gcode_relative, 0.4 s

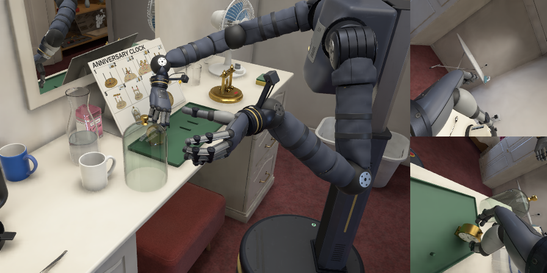R 620 24 79, 26 15 -95, -47 88 0, 46, tips 15 16 124, 23 77 125, 6 77 125, -10 40 66, -21 39 59. L 447 562 390, 97 21 12, 19 -98 10, 96, tips 15 12 123, 21 -106 124, 4 -106 125, -13 -107 122, -28 -104 102. Camera 372 1229 762, 5 -86 -51, -99 -9 5

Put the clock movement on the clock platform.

T1 G91 G1 X2.9 Y0.9 Z-13.4 A0.0 B0.0 C0.0 S47.6
